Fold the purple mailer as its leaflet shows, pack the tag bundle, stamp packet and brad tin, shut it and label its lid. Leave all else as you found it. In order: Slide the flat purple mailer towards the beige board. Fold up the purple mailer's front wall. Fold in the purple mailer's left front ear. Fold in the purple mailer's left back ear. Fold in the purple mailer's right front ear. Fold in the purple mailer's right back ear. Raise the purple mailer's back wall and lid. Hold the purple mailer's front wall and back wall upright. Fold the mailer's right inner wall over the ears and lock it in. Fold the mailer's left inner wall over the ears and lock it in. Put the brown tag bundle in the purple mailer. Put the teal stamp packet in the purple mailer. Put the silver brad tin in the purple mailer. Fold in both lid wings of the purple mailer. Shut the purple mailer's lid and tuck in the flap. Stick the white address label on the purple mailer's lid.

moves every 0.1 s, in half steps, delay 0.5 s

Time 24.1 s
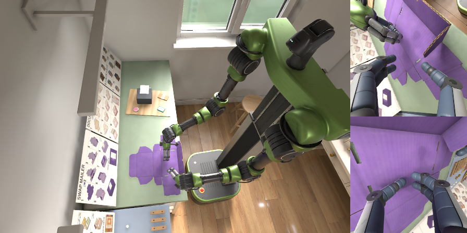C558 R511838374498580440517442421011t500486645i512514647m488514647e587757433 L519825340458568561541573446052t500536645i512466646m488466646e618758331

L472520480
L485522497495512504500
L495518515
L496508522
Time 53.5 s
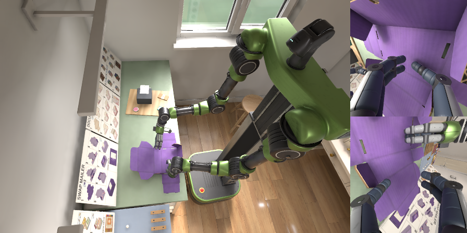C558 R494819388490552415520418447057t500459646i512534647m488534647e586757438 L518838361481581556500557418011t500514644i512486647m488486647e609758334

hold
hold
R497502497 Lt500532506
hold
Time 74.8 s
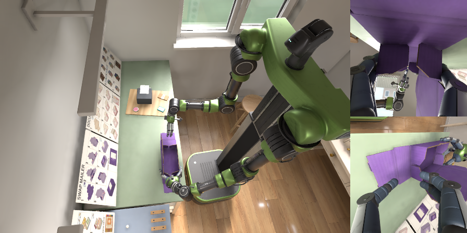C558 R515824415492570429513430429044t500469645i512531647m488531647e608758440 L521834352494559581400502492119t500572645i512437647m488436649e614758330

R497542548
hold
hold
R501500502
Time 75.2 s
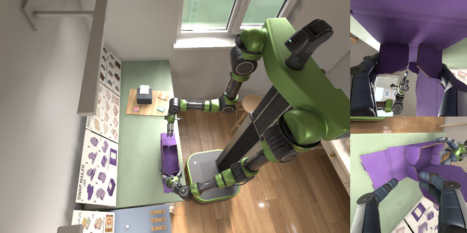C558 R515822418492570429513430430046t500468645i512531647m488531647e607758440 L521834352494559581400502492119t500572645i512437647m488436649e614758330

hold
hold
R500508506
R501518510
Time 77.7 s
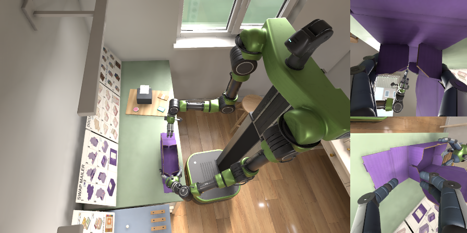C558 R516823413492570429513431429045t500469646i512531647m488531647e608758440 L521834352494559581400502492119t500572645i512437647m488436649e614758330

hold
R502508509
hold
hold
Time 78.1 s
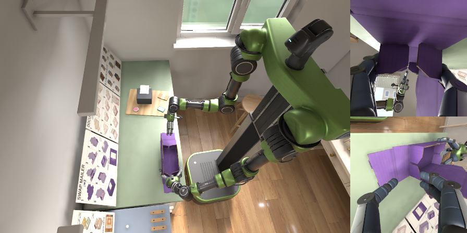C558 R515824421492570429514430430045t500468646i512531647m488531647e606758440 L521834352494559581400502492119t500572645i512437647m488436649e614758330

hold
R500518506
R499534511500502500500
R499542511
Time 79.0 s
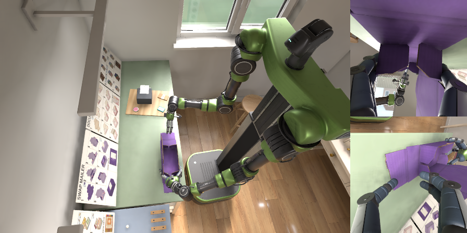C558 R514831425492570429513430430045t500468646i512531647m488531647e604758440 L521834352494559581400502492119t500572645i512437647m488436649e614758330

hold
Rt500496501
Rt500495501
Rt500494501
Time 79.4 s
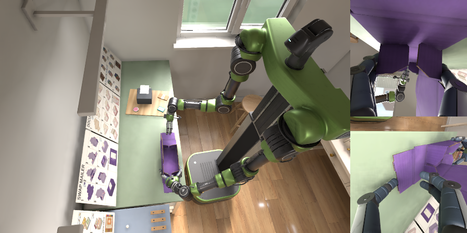C558 R514835426492570429513430430044t500470645i512531647m488531647e603758440 L521834352494559581400502492119t500572645i512437647m488436649e614758330

R503502495
R504500489t500493501
R505500485t500493501
R506500482t500493501
R504500483
R504500486t500494501
R504498489
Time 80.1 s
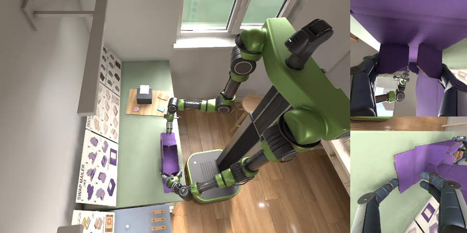C558 R514835426492570429513430429043t500471645i512531647m488531647e603758440 L521834352494559581400502492119t500572645i512437647m488436649e614758330

R505492490
R505484490
R505476490t500499501
R503474492t500502501
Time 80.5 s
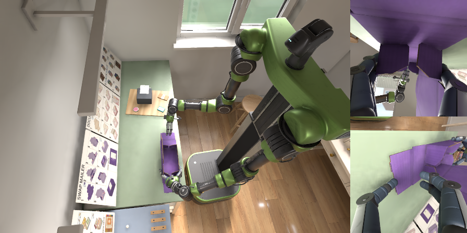C558 R514835423492570430513431429046t500467645i512531647m488531647e603758440 L521834352494559581400502492119t500572645i512437647m488436649e614758330

Rt500505500
Rt500507500
Rt500509499
Rt500510499
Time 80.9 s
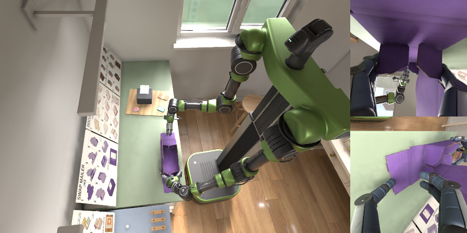C558 R515833422492571430513431429052t500461646i512531647m488531647e604758440 L521834352494559581400502492119t500572645i512437647m488436649e614758330

Rt500511498
Rt500511498
R502496493t500511498
R504490486t500511499
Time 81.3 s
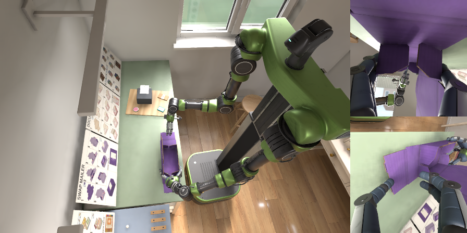C558 R515830422492571430513431429053t500460647i512531647m488531647e605758440 L521834352494559581400502492119t500572645i512437647m488436649e614758330

R504484480t500510499
R504482480t500503500
R504478483t500496501
R504474478t500494501
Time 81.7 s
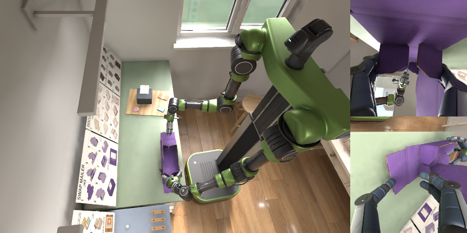C558 R515830422492571430513431429049t500465645i512531647m488531647e605758440 L521834351494559581400502492119t500572645i512437647m488436649e614758330

R505470466
R506472458
R505476466
R501480507
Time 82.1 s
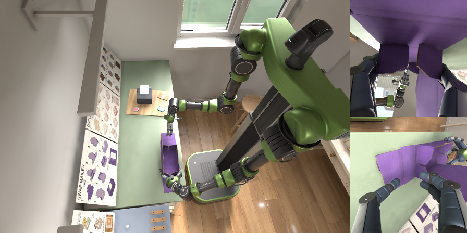C558 R515828419492570429513430429040t500473645i512531647m488531647e606758440 L521834352494559581400502492119t500572645i512437647m488436649e614758330

R497492548
R492520570
R494542566
R497538542
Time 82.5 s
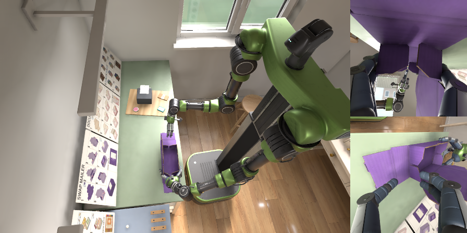C558 R515823414492570429513430429045t500468645i512531647m488531647e608758440 L521834352494559581400502492119t500572645i512437647m488436649e614758330

R500522521
hold
hold
hold
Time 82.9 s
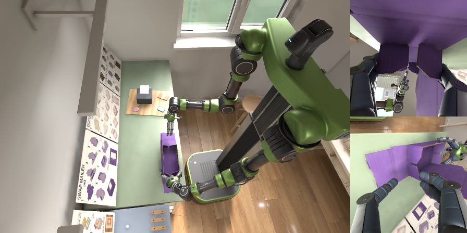C558 R515824420492570429513430430046t500468645i512531647m488531647e606758440 L521834352494559581400502492119t500572645i512437647m488436649e614758330

R501508507493498498500
R501518513486498496500
R500524518480496496500
R500526518478496496500
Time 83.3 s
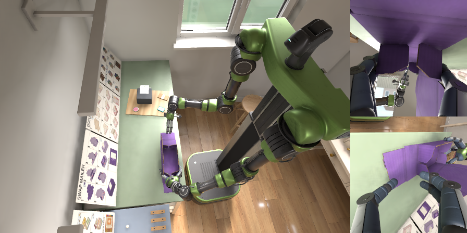C558 R514828424492570429513430430046t500468645i512531647m488531647e605758440 L521834352494559581400502492119t500572645i512437647m488436649e614758330

R501528510480498496500
R501526502485498497500
R504518489
R504508483
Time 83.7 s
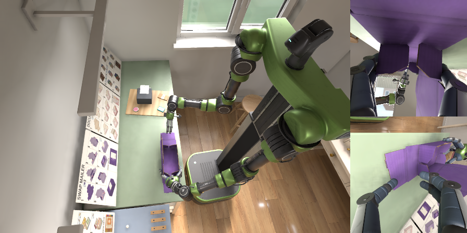C558 R514830426494565425513426434046t500468645i512531647m488531647e602758440 L521834352494559581400502492119t500572645i512437647m488436649e614758330

R504500483
R504494489
R503488492
R503482492
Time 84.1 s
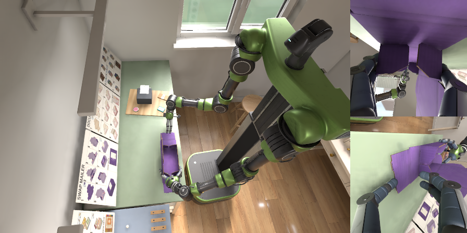C558 R514834426496558418512419442046t500468645i512531647m488531647e597758441 L521834352494559581400502492119t500572645i512437647m488436649e614758330

R504476489503500500500
R504474486504502502500t500504500
R504480486t500505500
Rt500506500
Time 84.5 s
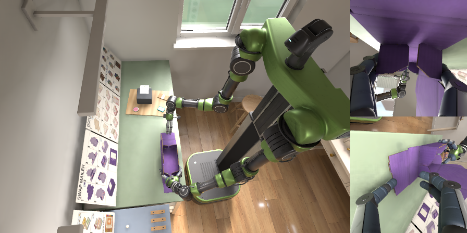C558 R514834425496558419512420442048t500465646i512531647m488531647e598758441 L521834352494559581400502492119t500572645i512437647m488436649e614758330

Rt500507499
Rt500508499
Rt500509499
Rt500509499
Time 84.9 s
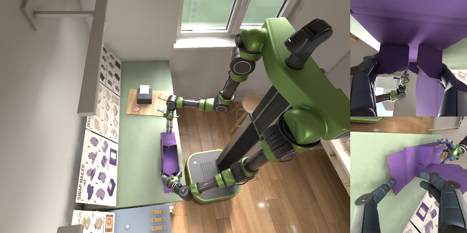C558 R515830424495560420512421440050t500464646i512531647m488531647e601758440 L521834352494559581400502492119t500572645i512437647m488436649e614758330

Rt500509499
hold
R503500495t500508499
hold
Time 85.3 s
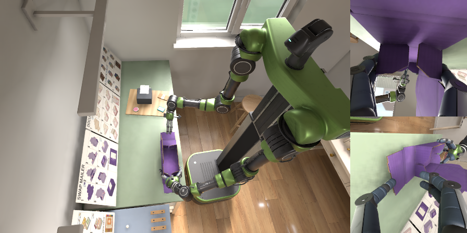C558 R515829423495561421513422439049t500465646i512531647m488531647e601758440 L521834351494559581400502492119t500572645i512437647m488436649e614758330

R503500495499500498500
Rt500505500
hold
hold
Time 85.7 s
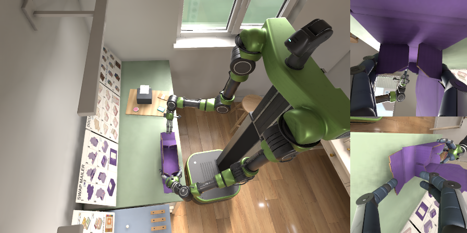C558 R515829424495561421513422439045t500468645i512531647m488531647e601758440 L521834351494559581400502492119t500572645i512437647m488436649e614758330

R504494486503500500500t500504500
R506486479510502502500t500503500
R506480471517502504500
R507480462520502504500t500503500
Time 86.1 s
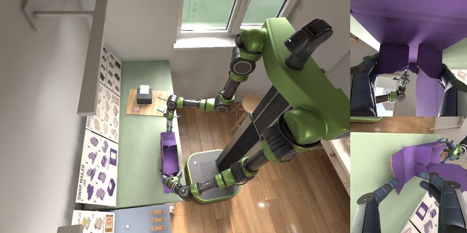C558 R514829424495561421512422439044t500470645i512531647m488531647e601758440 L521834351494559581400502492119t500572645i512437647m488436649e614758330

R507478459515502503500
R507478457t500502500
R508480454t500501501
R509484452t500500501
R505486485t500498501
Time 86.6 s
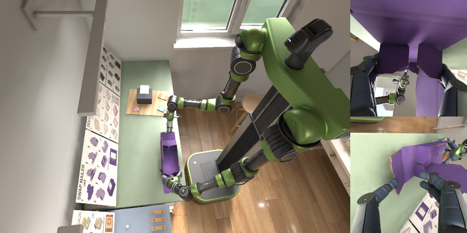C558 R515827421493567426513427433044t500470645i512531647m488531647e605758440 L521834351494559581400502492119t500572645i512437647m488436649e614758330

R501490528t500495501
R496512562t500495501
R495536571t500497501
R495542552t500498500
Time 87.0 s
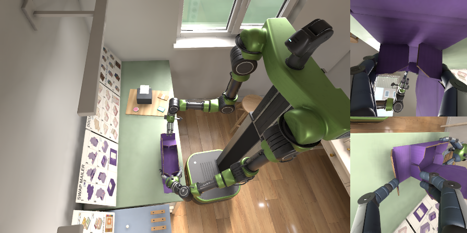C558 R515823415492571430513431428041t500473645i512531647m488531647e607758440 L521834351494559581400502492119t500573645i512437647m488436649e614758330

R499528530t500499500
Rt500500499
R501502502501500502500
hold
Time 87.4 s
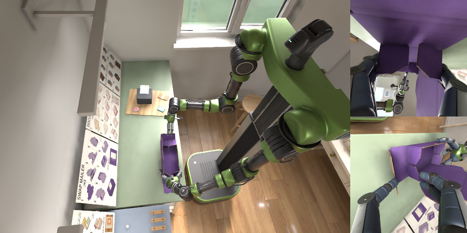C558 R515823419492570429513430429046t500468646i512531647m488531647e606758440 L521834351494559581400502492119t500573645i512437647m488436649e614758330

hold
R501526489517502504500
R502548475533504508500
R506552452545504509500
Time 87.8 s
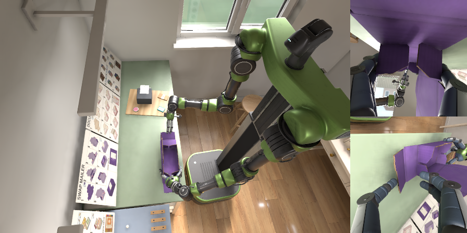C558 R515827424493570429513430430047t500467646i512531647m488531647e605758440 L521834352494559581400502492119t500573645i512437647m488436649e614758330

R509536440542504509500
R507516441527504506500
R506506449508502503500
R505500466485500497500
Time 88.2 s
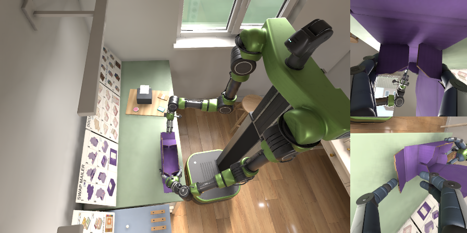C558 R514830423491573432513434426046t500468645i512531647m488531647e606758440 L521834352494559581400502492119t500573645i512437647m488436649e614758330

R506496479465496493500
R502492490452494491500
R502488493447494491500t500499501
R500482494457494493500
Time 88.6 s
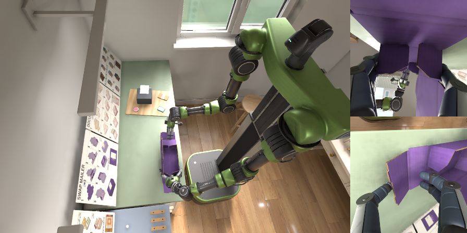C558 R515836415487585450514451414046t500468645i512531647m488531647e607758442 L521834352494559581400502492119t500573645i512437647m488436649e614758330

R501476492472496495500
R502470487489498499500
R503468482501500502500t500503500
R504466478510502502500
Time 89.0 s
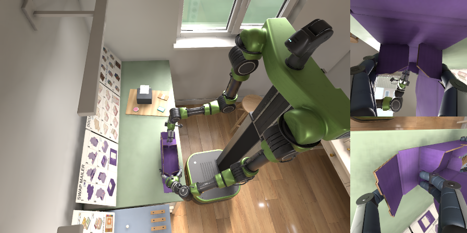C558 R516835411491576435513437424046t500468645i512531647m488531647e606758441 L521834352494559581400502492119t500573645i512437647m488436649e614758330

R505466472515502503500t500504499
R505460466520502504500t500504499
R507456459521502506500t500504499
R506448449527504506500t500504500
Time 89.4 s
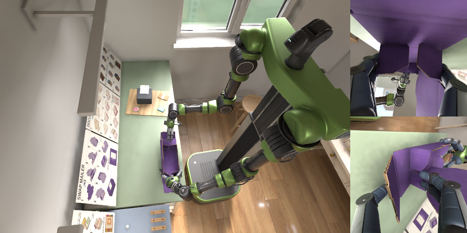C558 R516832409494565424513425435049t500465646i512531647m488531647e605758440 L521834352494559581400502492119t500573645i512437647m488436649e614758330

R509446440529504506500
R508450432528504505500
R509460428525502505500t500503499
R508476427520502504500
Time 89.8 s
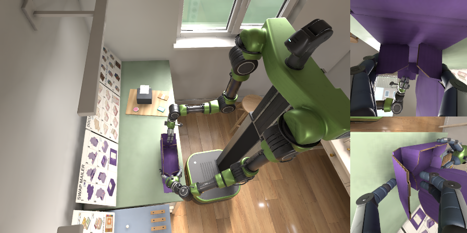C558 R516825405492572431513432428047t500467646i512531647m488531647e608758441 L521834352494559581400502492119t500573645i512437647m488436649e614758330

R509492428515502503500
R509512440510500502500
R506526449506500500500t500501500
R505536466503500500500
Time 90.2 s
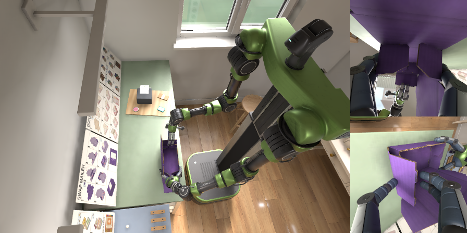C558 R517817395488582444513445417045t500468646i512531647m488531647e606758443 L521834352494559581400502492119t500573645i512437647m488436649e614758330

R504534483
R501502507t500499501
R499464530
R495438565t500497501
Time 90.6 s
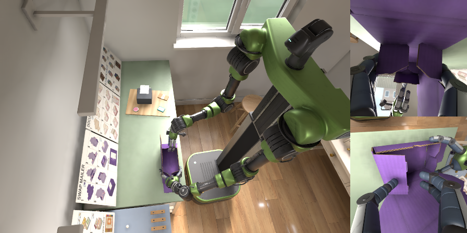C558 R518816384486587452514454412044t500469645i512531647m488531647e601758441 L521834352494559581400502492119t500573645i512437647m488436649e614758330

R492432589t500497500
R495452576
R497474545
hold
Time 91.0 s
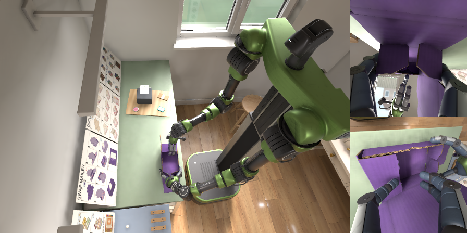C558 R518820382486587453513455412043t500471645i512531647m488531647e601758441 L521834352494559581400502492119t500573645i512437647m488436649e614758330

Rt500501500
hold
hold
R496500551494500500500t500508500i500495500m500495500
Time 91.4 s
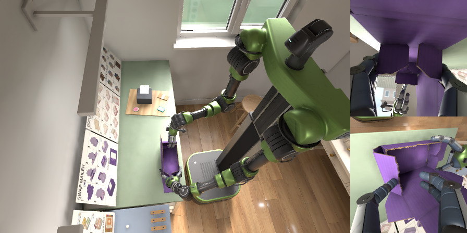C558 R518810394486587452513454412047t500467646i512531647m488531647e605758443 L521834352494559581400502492119t500573645i512437647m488436649e614758330

R490500599487498498500t500510500
R487508628479498497500t500505500i500495500m500495500
R487520622472496495500t500504500i500495500m500495500
R490544604466496495500i500495500m500495500
